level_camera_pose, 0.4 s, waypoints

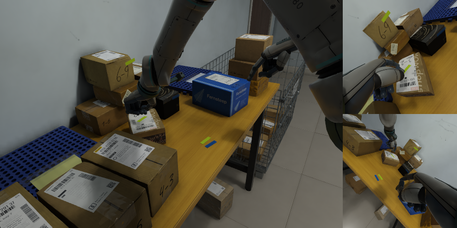R 291 283 665, 0 100 0, -91 0 42, 0, tips 33 78 94, 29 110 116, 5 29 74, -8 26 69, -19 29 64. L -108 385 644, 0 100 0, 67 1 -74, 0, tips 34 -80 94, 29 -112 115, 5 -30 81, -9 -27 74, -22 -30 72. Camera 496, -3 50 87, 100 6 0
R573571416500600500409500542000t500500500i500500500m500500500r500500500l500500500 L473596411500600500567501426000t500500500i500500500m500500500r500500500l500500500

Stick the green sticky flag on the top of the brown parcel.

R573571416500600499409500541000r500499500l501501501 L474599411499600500567501426001t499501500i500501501m500502493r501501495l503500493
